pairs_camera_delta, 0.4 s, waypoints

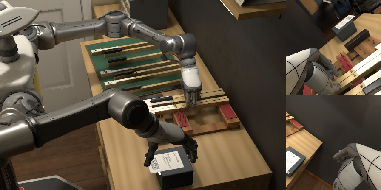R 70 170 1170, 1 78 63, 97 -15 17, 104, tips 9 -10 133, 25 112 135, 7 113 135, -11 113 131. L 180 30 1675, 5 78 62, -24 -59 77, 14, tips 16 -35 135, 25 -64 136, 7 -65 135, -11 -47 60. Base. Camera 1152, -1 -78 -63

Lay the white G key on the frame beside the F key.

R: position x=+0 y=+0 z=+0 rotation rx=+0.0 ry=+0.0 rz=-0.1 | L: position x=+0 y=-3 z=-2 grip=+4 thumb thumb_x=+0 thumb_y=+1 thumb_z=-1 index index_x=+0 index_y=-3 index_z=-1 middle middle_x=+0 middle_y=-3 middle_z=+0 ring ring_x=+1 ring_y=+3 ring_z=+10 | base forward=+0 left=+0 turn_left=+0.0
